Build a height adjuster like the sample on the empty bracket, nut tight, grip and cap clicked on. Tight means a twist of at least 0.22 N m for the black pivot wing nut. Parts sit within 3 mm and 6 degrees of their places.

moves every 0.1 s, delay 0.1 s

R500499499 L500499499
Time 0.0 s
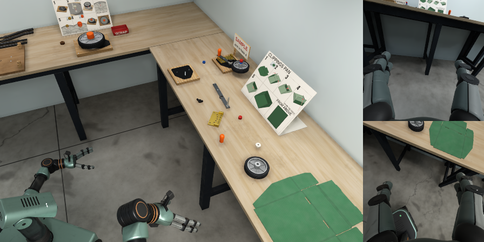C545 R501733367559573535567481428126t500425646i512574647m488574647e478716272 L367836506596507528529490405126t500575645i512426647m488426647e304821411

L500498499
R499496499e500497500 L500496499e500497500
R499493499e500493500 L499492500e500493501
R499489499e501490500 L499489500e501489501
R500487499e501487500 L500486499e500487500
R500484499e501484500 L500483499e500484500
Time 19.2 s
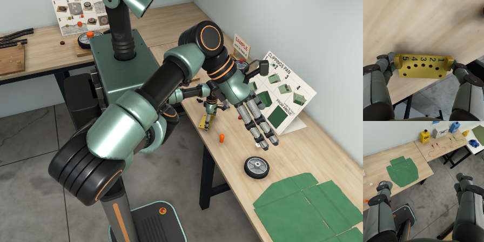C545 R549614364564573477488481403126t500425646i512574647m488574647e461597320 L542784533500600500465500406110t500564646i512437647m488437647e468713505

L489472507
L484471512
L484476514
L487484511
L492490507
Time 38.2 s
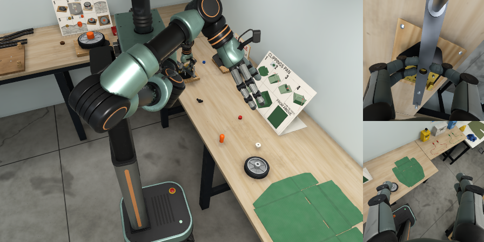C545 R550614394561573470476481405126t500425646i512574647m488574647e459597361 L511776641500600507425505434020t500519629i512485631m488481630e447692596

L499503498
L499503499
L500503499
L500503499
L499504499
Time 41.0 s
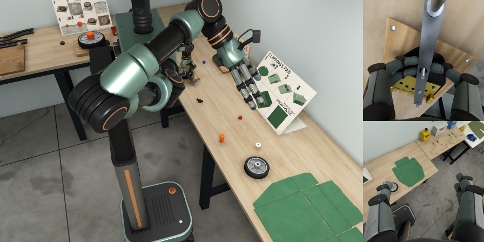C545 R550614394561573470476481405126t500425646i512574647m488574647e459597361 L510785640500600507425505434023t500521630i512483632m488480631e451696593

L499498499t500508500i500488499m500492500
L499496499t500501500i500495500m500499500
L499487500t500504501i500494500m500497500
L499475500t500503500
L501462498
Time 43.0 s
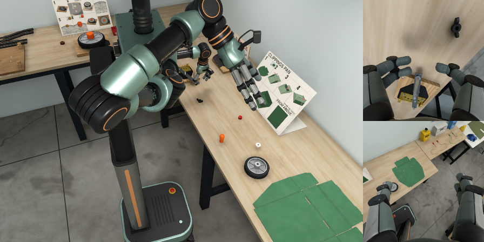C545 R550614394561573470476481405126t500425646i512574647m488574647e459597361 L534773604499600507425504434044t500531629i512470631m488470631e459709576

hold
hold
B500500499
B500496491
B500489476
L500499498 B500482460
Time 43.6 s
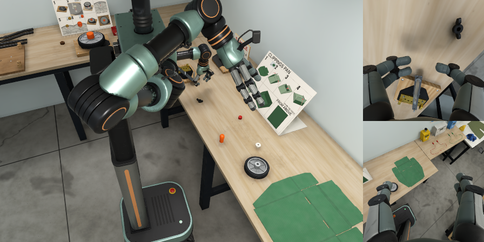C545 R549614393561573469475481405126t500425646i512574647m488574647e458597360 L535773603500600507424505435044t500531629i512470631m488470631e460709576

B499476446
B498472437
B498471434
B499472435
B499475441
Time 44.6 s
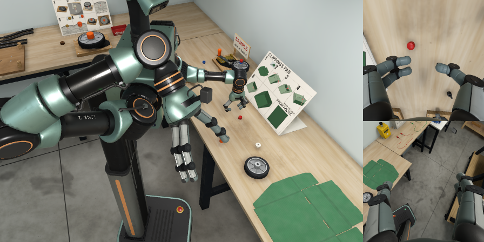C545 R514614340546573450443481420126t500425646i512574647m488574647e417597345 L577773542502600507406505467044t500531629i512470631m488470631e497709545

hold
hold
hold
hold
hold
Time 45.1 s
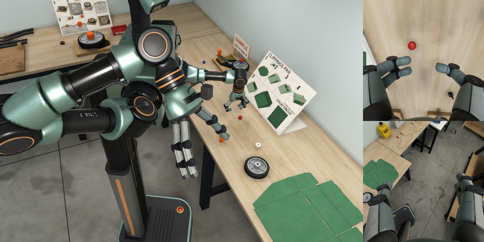C545 R515614342546573450443481420126t500425646i512574647m488574647e418597345 L578773543502600507406505467044t500531629i512470631m488470631e497709545

hold
hold
L504501491499494500500
L510501479499487499500
L516502467499479499500
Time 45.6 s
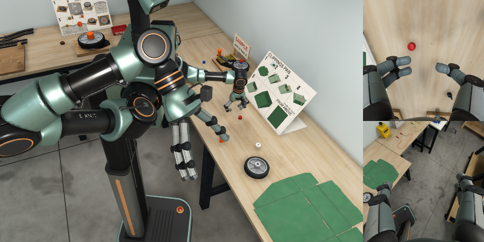C545 R515614342546573450443481420126t500425646i512574647m488574647e418597345 L579773540502600506408504461044t500531629i512470631m488470631e499710541

L521503457498473499500
L524503451498470499500
L525504449498469499500
L525504451498470499500
L526504452498469499500
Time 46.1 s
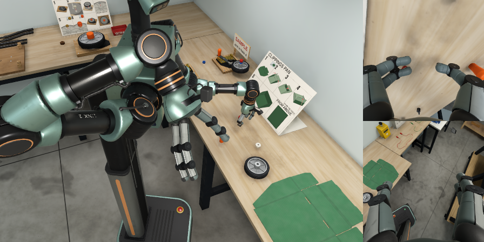C545 R515614341546573450443481420126t500425646i512574647m488574647e418597345 L591776515501600503440503420044t500531629i512470631m488470631e513712517

L526503452498469500500
L525503454498471500500
L519505462498477500500
L511508474498483500500
L503508487499491499500
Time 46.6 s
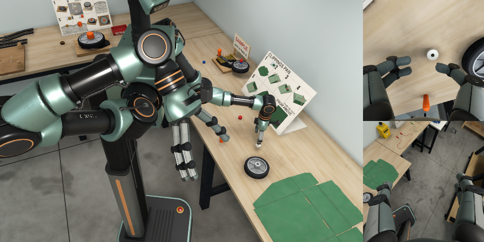C545 R515614341546573450443481420126t500425646i512574647m488574647e418597345 L604779492499600500486500401044t500531629i512470631m488470631e527704502

L498507496500497499500
L497504501
L498501502
hold
hold
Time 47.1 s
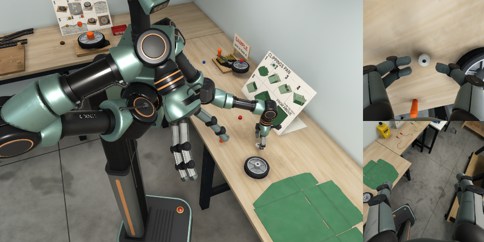C545 R515614342546573450443481420126t500425646i512574647m488574647e417597345 L604782490500600500492500400044t500531629i512470631m488470631e527704501

hold
hold
hold
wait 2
L499499502
hold
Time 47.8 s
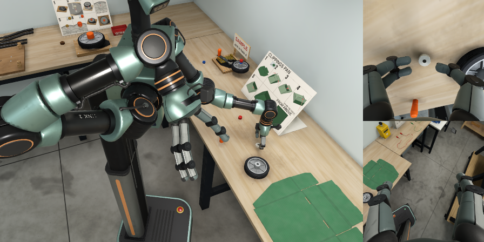C545 R515614341546573450443481420126t500425646i512574647m488574647e418597345 L604782490500600500492500400044t500531629i512470631m488470631e527704501

hold
hold
L498507499
L497514498499499500500t500494500i500504500m500504500
L497514499t500493500i500505500m500505500
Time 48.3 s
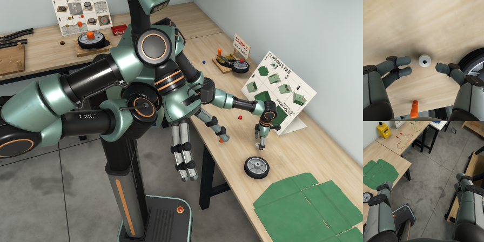C545 R515614341546573450443481420126t500425646i512574647m488574647e418597345 L603785489500600500492500400042t500530630i512471631m488471631e528704501

L498512500i500505500m500505500
L499510500t500497500i500505500m500505500
L499506500i500505500m500505500
L499502501t500499500i500505500m500505500
Lt500498500i500505500m500505500
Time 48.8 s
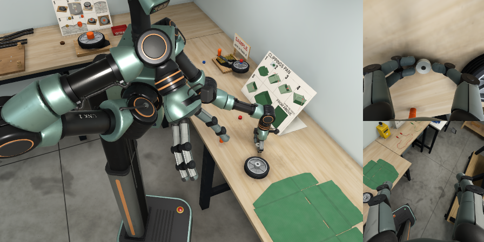C545 R515614341546573450443481420126t500425646i512574647m488574647e418597345 L603790489500600499493499400028t500524630i512478631m488479631e530703501

L499499501t500497500i500505500m500505500
Lt500496500i500505500m500505500
Lt500496500i500505500m500505500
Lt500501500i500505500m500500499
Lt500500499i500500499m500501499
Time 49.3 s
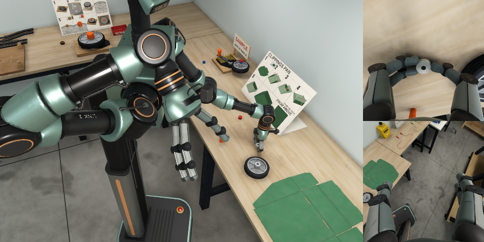C545 R515614341546573450443481420126t500425646i512574647m488574647e418597345 L603790489500600499493499400021t500521630i512485631m488483631e530703501

Lt500496497i500502498m500504498
Lt500492496i500503498m500506498
L499498501t500494497m500505498
L499493501t500494498i500504498m500505498
L499487501m500506498
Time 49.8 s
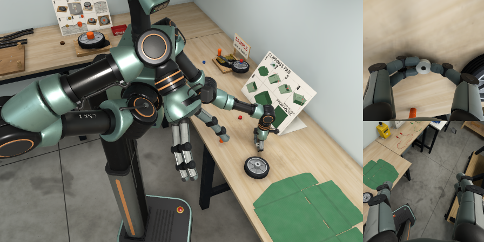C545 R515614341546573450443481420126t500425646i512574647m488574647e418597345 L603789489500600499493499400019t500520629i512485630m488484631e529703501

L499478501t500493498i500505498m500507498
L499470500m500507497
L499466500t500493497i500506498m500508497
L499469501t500492496m500508496
L499480501t500491496i500507497m500509496
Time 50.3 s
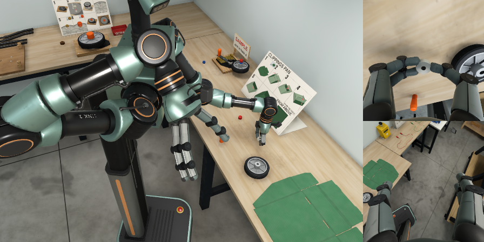C545 R515614341546573450443481420126t500425646i512574647m488574647e418597345 L603775489500600499492499400018t500520629i512486630m488484631e525706501

hold
hold
L500499501
hold
hold
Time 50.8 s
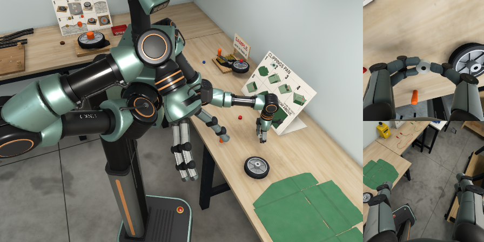C545 R515614341546573450443481420126t500425646i512574647m488574647e418597345 L603772489500600499492499400018t500520629i512486630m488484631e525706501

B500501503
B500505514
B501510529
B501514542
B501518553
B500522563
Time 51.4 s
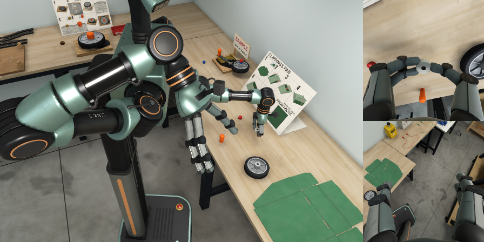C545 R524614349550573454449481416126t500425646i512574647m488574647e427597346 L600772504500600500500500400018t500520629i512486630m488484631e521706510

B500524570
B500524572
B501523570
B501522567
B500520559
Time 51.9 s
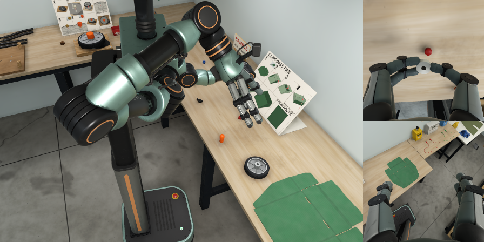C545 R551614386561573469475481405126t500425646i512574647m488574647e462597356 L581772556500600499528499404018t500520629i512486630m488484631e502706541

B500516547
B500511533
B500506519
L499498497501500500500
hold
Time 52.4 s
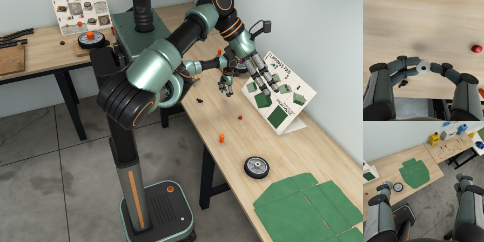C545 R559614406564573477487481403126t500425646i512574647m488574647e472597362 L567772578500600499541499409018t500520629i512486630m488484631e493706550

hold
hold
L499500502
hold
hold
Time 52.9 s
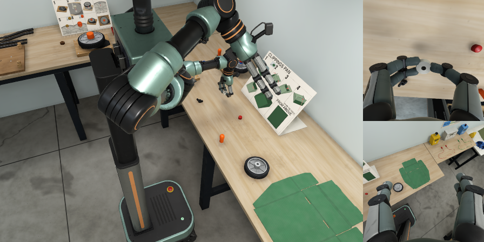C545 R560614404564573477487481403126t500425646i512574647m488574647e473597362 L568772576500600500541500409018t500520629i512486630m488484631e493706550

hold
hold
hold
L497487502500499500500
L494474506500497500500
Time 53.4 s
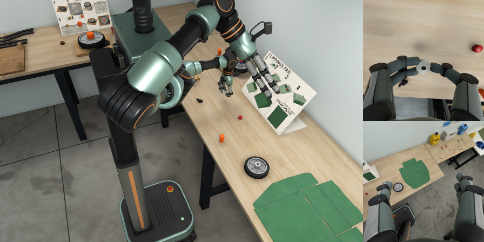C545 R560614405564573477487481403126t500425646i512574647m488574647e473597362 L567772577500600500541500409018t500520629i512486630m488484631e493706550

L487469514500492500500
L478472522500486500500
L470479531499480500500
L464487537499476501500
L461493542500474501500
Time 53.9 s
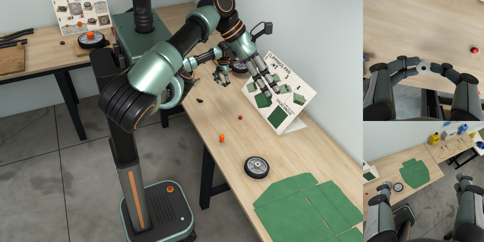C545 R560614405564573477487481403126t500425646i512574647m488574647e473597362 L557758588500600500562500422018t500520629i512486630m488484631e482709560

L460498542500474501500
L460499542499474501500
L461499541500474500500
L462499541500474500500
L461499541500473501500
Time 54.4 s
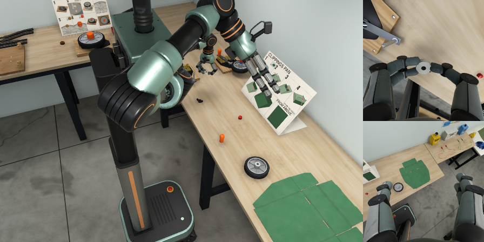C545 R560614405564573477487481403126t500425646i512574647m488574647e473597362 L538757609499600500590500456018t500520629i512486630m488484631e467707576

L460500541500473501500
L461501541500474500500
L462506540500475500500
L464513537500476501500
L472522528501481501500
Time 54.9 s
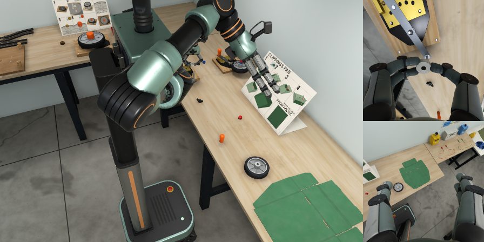C545 R560614405564573477487481403126t500425646i512574647m488574647e473597362 L517758632499600499600501505018t500520629i512486630m488484631e449697592

L481528520501487500500
L489529510501493500500
L496524503i500506498m500509495
L499514500
hold
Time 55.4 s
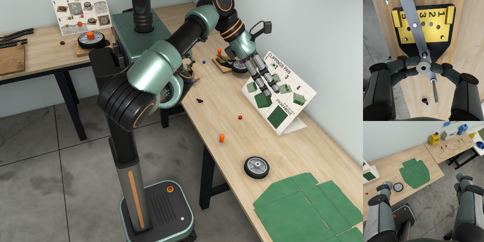C545 R560614405564573477487481403126t500425646i512574647m488574647e473597362 L508772641498600499596502526018t500520629i512486630m488484631e449697593

L499499499500500500500
hold
hold
hold
hold
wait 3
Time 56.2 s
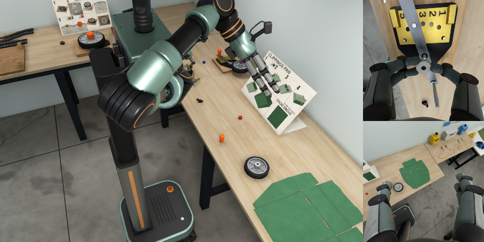C545 R560614405564573477487481403126t500425646i512574647m488574647e473597362 L508773642498600499596502526018t500520629i512486631m488484630e450697593

L499501500
L500503501
L500504501
L500504501
L500504501
L500504500
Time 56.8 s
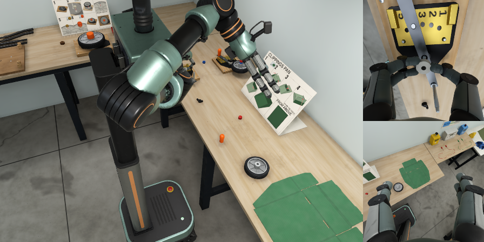C545 R560614405564573477487481403126t500425646i512574647m488574647e473597362 L508776642498600499596502526018t500520629i512486631m488484630e451697592

L499505499501500500500
L499505499
L499505499
L500504500
L500504500
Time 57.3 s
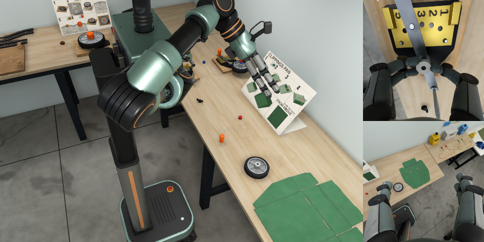C545 R560614405564573477487481403126t500425646i512574647m488574647e473597362 L508779642498600499596502526018t500520629i512486631m488484630e453698591

L499504499
L499505499
L499505500
L500504500
L500504499
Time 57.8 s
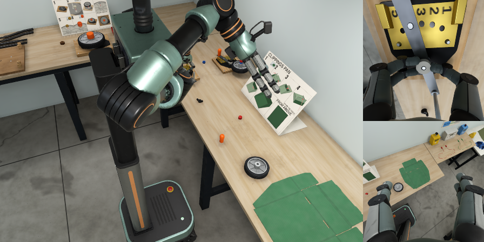C545 R560614405564573477487481403126t500425646i512574647m488574647e473597362 L508782642498600499596502526018t500520629i512486631m488484630e455699590

hold
L499500500
Lt500492496i500507496
hold
hold
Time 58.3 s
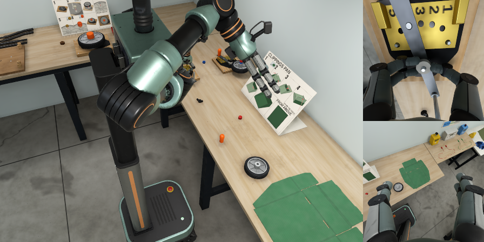C545 R560614405564573477487481403126t500425646i512574647m488574647e473597362 L509783642498600499596502526018t500520629i512486630m488484630e456699590

hold
hold
L500499499
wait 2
Lt500493497i500505498m500507497
L500498499t500497499i500502499m500503499
Lt500501500i500499500m500499500
Lt500502500i500498500m500498500
L499499500t500503500i500497500m500497500
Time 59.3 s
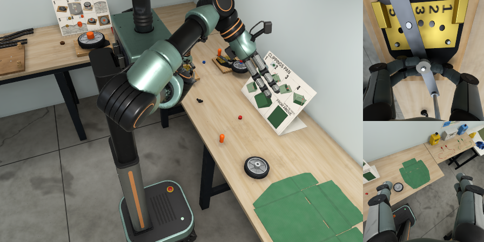C545 R560614405564573477487481403126t500425646i512574647m488574647e473597362 L509783642498600499596502526021t500521630i512485631m488483631e455699590

Lt500504499i500496499m500496499
L499498499t500510500i500487499m500488499
L499495499t500501500i500495500m500497500
L499484499t500501500i500495500m500496500
L499472499
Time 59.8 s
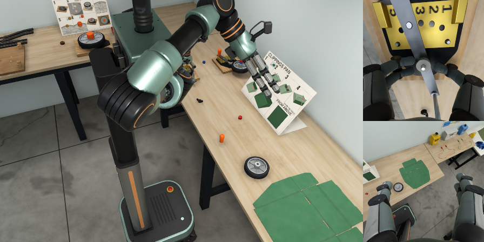C545 R560614405564573477487481403126t500425646i512574647m488574647e473597362 L509781642498600499596502527035t500527630i512476630m488475630e454699591

L499462498500502500500
L501457494499507500500
L504461486499516500500
L508469477499525499500
L512480467499535499500
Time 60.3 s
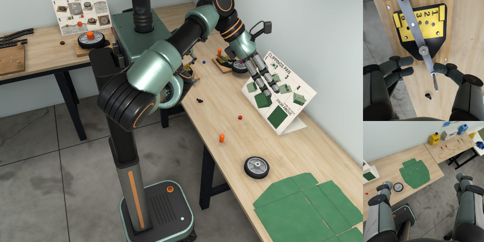C545 R560614405564573477487481403126t500425646i512574647m488574647e473597362 L510762638498600500600502509036t500527629i512475630m488474630e444694595

L514488461499542500500
L515494458499546500500
L515498457499548499500
L515499457500548499500
L514499459500546500500
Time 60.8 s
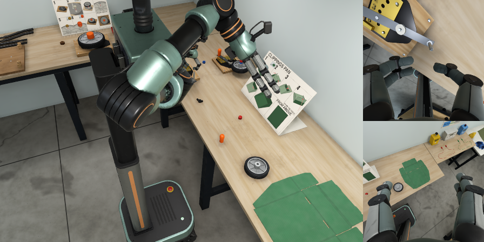C545 R560614405564573477487481403126t500425646i512574647m488574647e473597362 L518757617499600500575500434036t500527629i512475630m488474630e445702586

L515500457499547500500
L515500459499546499500
L515501458500547499500
L515504458500547500500
L514511461500542500500
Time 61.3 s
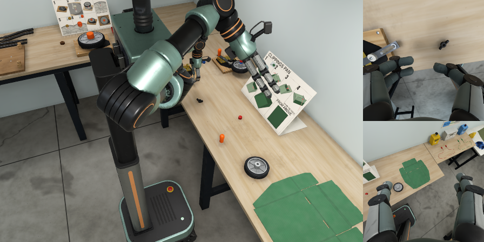C545 R560614405564573477487481403126t500425646i512574647m488574647e473597362 L526758594500600500496500400036t500527629i512475630m488474630e453713566

L513519466500537500500
L509530476500527500500
L506537486500516499500
L502538494500507499500
L499534499
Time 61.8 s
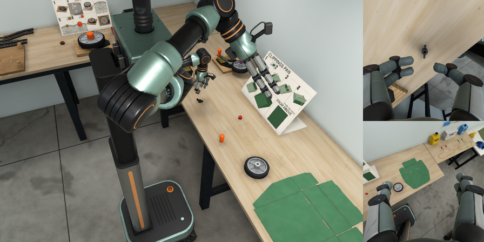C545 R560614405564573477487481403126t500425646i512574647m488574647e473597362 L532770580500600500449500414036t500527629i512475630m488474630e458717552

L497523502
L496511502
L497504501
L499501500
L499500500
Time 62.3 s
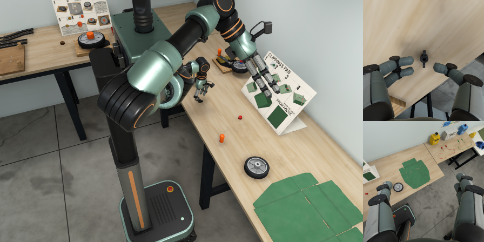C545 R560614405564573477487481403126t500425646i512574647m488574647e473597362 L531782580500600500447500415036t500527629i512475630m488474630e457717551

hold
hold
L498508500500499500500
L498517499500498501500t500494500i500504500m500504500
L498519499t500493500m500505500
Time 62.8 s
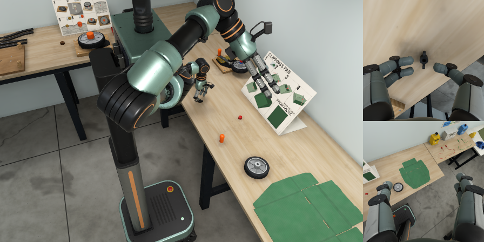C545 R560614405564573477487481403126t500425646i512574647m488574647e473597362 L531786580500600500448500414034t500526629i512475630m488475630e458717550

L499515500i500504500m500505500
L499511500i500504500m500505500
L499506500i500504500m500505500
L499503500t500499500i500504500m500505500
Lt500498500i500504500m500505500
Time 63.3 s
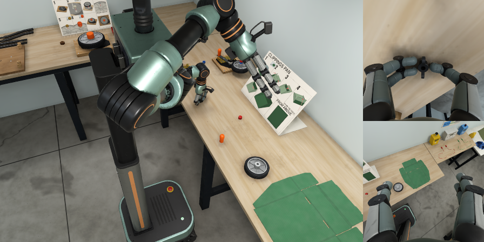C545 R560614405564573477487481403126t500425646i512574647m488574647e473597362 L531791580499600500449500414021t500520629i512482630m488482630e459717550

Lt500497500i500504501m500505500
Lt500496500i500504501m500505500
L499499500t500496500i500505500m500505500
Lt500501500i500505500m500499500
Li500505500m500499500
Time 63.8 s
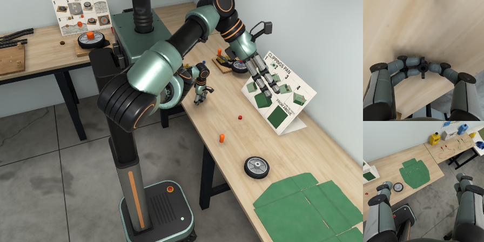C545 R560614405564573477487481403126t500425646i512574647m488574647e473597362 L531791580500600500449500414013t500517630i512487631m488487631e459717550

Li500505500
Lt500496498i500501499m500503499
L499498500t500492496i500502497m500506497
L499494500t500492496i500503497m500506497
L499487500i500505497m500506497
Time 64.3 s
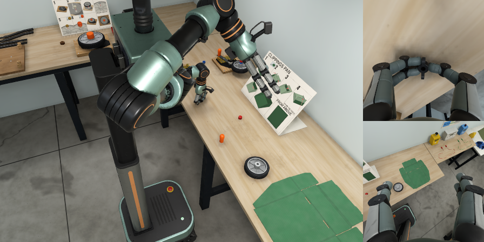C545 R560614405564573477487481403126t500425646i512574647m488574647e473597362 L530791580500600500449500414011t500516629i512490630m488487631e459717550

L499479501t500493496i500506497m500508496
L499471501t500491496i500507497m500509496
L499460501500499500500i500506497
L499452502500498500500t500490495i500507496m500510495
L496455508500494500500t500489494i500508496m500512494
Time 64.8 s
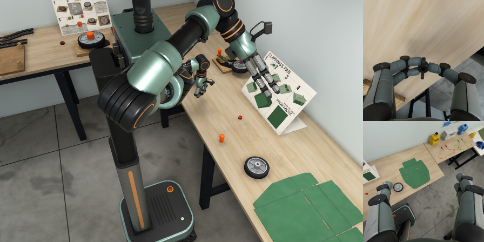C545 R560614405564573477487481403126t500425646i512574647m488574647e473597362 L530772580500600500450500413010t500516629i512490630m488487631e456717552

L493461518500488500500t500487493i500509495m500513493
L489473530499480500500t500487492i500510494
L486482541499473500500t500488493i500509495m500512493
L482490549499467500500t500490494i500508496
L481497552500465500500t500490495i500507497m500511494
